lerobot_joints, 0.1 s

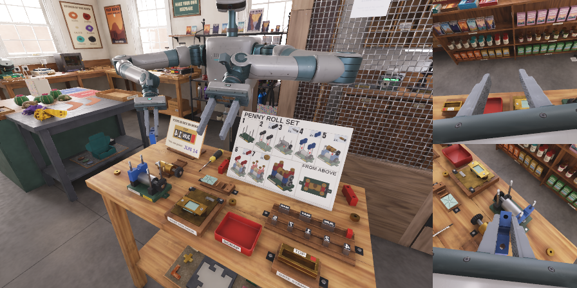R joints 84 41 -95 116 -129 51 48, 662 -62 197, 52 45 -73, 66 -75 0, 22. L joints 87 53 -86 115 -144 73 75, 756 293 319, 82 7 -57, 8 -100 0, 58. Torso joints 813. Base. Camera 1173 557 538, -76 -46 -46, -51 86 -1
{"right_j1.pos": 84.0, "right_j2.pos": 40.8, "right_j3.pos": -95.4, "right_j4.pos": 116.4, "right_j5.pos": -129.3, "right_j6.pos": 50.5, "right_j7.pos": 48.0, "right_grip.pos": 17, "left_j1.pos": 87.3, "left_j2.pos": 52.5, "left_j3.pos": -86.3, "left_j4.pos": 115.4, "left_j5.pos": -143.5, "left_j6.pos": 72.9, "left_j7.pos": 75.0, "left_grip.pos": 46, "t1.pos": 813.5, "forward.pos": 0.0, "left.pos": 0.0, "turn_left.pos": 0.0}

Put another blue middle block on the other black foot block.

{"right_j1.pos": 83.1, "right_j2.pos": 26.3, "right_j3.pos": -91.8, "right_j4.pos": 107.8, "right_j5.pos": -138.6, "right_j6.pos": 69.7, "right_j7.pos": 71.9, "right_grip.pos": 0, "left_j1.pos": 87.3, "left_j2.pos": 52.6, "left_j3.pos": -86.3, "left_j4.pos": 115.5, "left_j5.pos": -143.6, "left_j6.pos": 72.9, "left_j7.pos": 75.1, "left_grip.pos": 46, "t1.pos": 813.8, "forward.pos": 0.0, "left.pos": 0.0, "turn_left.pos": 0.0}
